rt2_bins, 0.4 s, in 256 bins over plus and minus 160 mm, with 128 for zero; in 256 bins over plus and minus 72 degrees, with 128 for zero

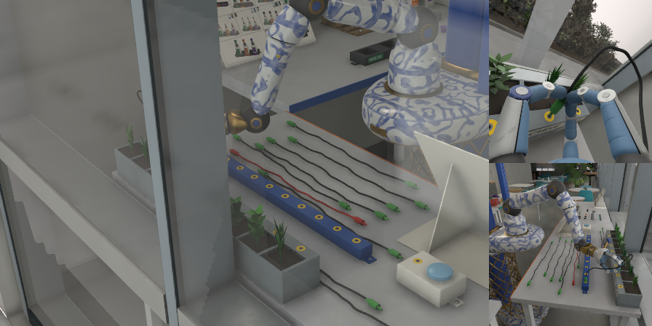R 717 -260 141, 83 -55 -10, -54 -84 10, 3, tips 0 -15 133, 0 2 133, -10 7 132. Base. Camera 1569 1372 1013, -50 -73 -47, -81 58 -5

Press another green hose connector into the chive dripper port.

0 131 123 117 121 127 129 255 128 128 128 128 128 128 128 128 128 128 128 128
